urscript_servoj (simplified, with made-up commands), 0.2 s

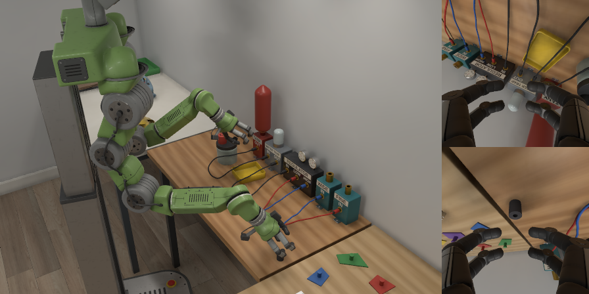R joints 27 -28 39 86 34 -74 -92, 501 -351 67, 61 -7 -79, 12 99 0, 39, tips 19 -28 131, 18 28 131, -18 28 131, -18 -28 131. L joints -10 -13 17 123 148 103 98, 513 120 192, 64 -11 -76, -34 84 -41, 33, tips 18 25 131, 18 -24 131, -18 -25 131, -18 25 131. Torso joints 737. Base. Camera 68 -1335 1061, 20 84 -51, 97 -26 -5
right: servoj([0.4672, -0.4806, 0.6877, 1.5077, 0.5958, -1.2890, -1.6012])
right: rq_move(176)
right: set_thumb([0.019, -0.028, 0.131])
right: set_index([0.018, 0.028, 0.131])
right: set_middle([-0.018, 0.028, 0.131])
right: set_ring([-0.018, -0.028, 0.131])
left: servoj([-0.1801, -0.2345, 0.2910, 2.1390, 2.5759, 1.7935, 1.7046])
left: rq_move(188)
left: set_thumb([0.018, 0.025, 0.131])
left: set_index([0.018, -0.024, 0.131])
left: set_middle([-0.018, -0.025, 0.131])
left: set_ring([-0.018, 0.025, 0.131])
set_torso([0.737])
set_base([0.000, 0.000, 0.0000])

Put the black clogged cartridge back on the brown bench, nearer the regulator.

right: servoj([0.4639, -0.4700, 0.6686, 1.4915, 0.5844, -1.2581, -1.6148])
right: set_index([0.018, 0.028, 0.130])
right: set_middle([-0.018, 0.028, 0.130])
left: servoj([-0.1795, -0.2326, 0.2907, 2.1366, 2.5766, 1.7933, 1.7042])
left: rq_move(187)
